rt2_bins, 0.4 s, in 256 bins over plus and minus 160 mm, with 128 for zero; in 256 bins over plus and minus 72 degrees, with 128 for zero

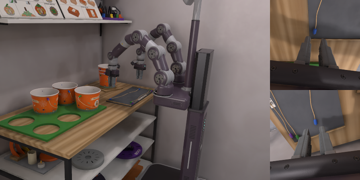R 409 -258 120, 0 1 -100, 97 -22 0, 22. L 485 90 120, 1 1 -100, -98 21 -1, 22. Base. Camera -365 1659 628, 37 -88 -29, -91 -40 6

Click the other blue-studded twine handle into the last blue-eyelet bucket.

0 128 128 107 127 128 128 207 128 127 107 128 128 128 207 128 128 128
